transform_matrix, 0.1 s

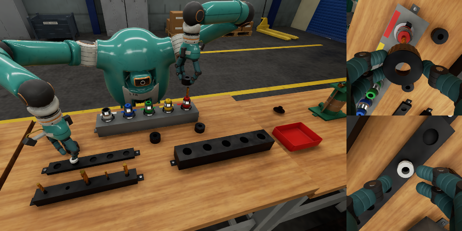R 523 -289 76, 0 0 -100, -73 -68 0, 28, tips 0 -23 145, 12 22 146, -12 22 146. L 357 180 222, 0 0 -100, 89 45 0, 38, tips 0 27 145, 12 -27 146, -12 -27 146. Base. Camera 969 -61 549, -74 22 -63, 26 96 3
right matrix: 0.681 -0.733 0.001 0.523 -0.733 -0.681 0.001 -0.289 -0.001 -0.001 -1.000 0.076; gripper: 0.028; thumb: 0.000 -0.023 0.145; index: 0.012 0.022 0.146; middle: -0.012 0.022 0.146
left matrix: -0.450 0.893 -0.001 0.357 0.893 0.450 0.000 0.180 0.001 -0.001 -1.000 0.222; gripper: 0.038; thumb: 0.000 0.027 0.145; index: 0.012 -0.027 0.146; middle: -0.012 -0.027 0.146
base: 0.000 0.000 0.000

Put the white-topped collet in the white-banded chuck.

right matrix: 0.681 -0.733 0.001 0.523 -0.733 -0.681 0.001 -0.289 0.000 -0.001 -1.000 0.066; index: 0.012 0.023 0.146
left matrix: -0.449 0.894 -0.001 0.355 0.894 0.449 0.000 0.184 0.000 -0.001 -1.000 0.217; gripper: 0.023; thumb: 0.000 -0.002 0.133; index: 0.012 -0.004 0.138; middle: -0.012 -0.003 0.139
